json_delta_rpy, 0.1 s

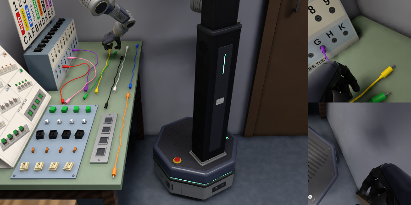R 72 -241 694, -50 0 -86, 86 0 -50, 9, tips 18 30 107, 18 65 108, 6 43 74, -10 40 66, -21 39 60. L 348 338 821, 18 -14 -97, -64 -77 -1, 10, tips 17 -29 106, 18 -65 108, 6 -43 74, -10 -40 66, -21 -39 60. Base. Camera -1093 826 1531, 73 -37 -58, -47 -88 -4

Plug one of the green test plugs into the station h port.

{"left": {"position": {"x": 1.7, "y": -1.4, "z": -2.2}}}
